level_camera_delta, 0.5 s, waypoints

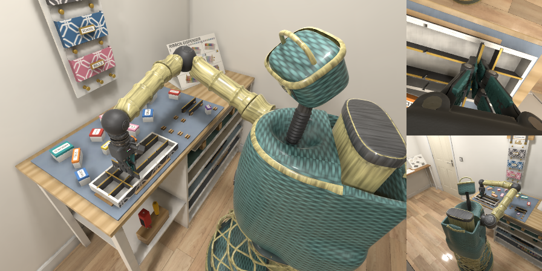R -273 685 578, 0 100 0, -51 0 -86, 3. Base. Camera 768, 2 66 75, 100 -3 0

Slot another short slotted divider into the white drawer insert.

R500525500500500500497 B500500500
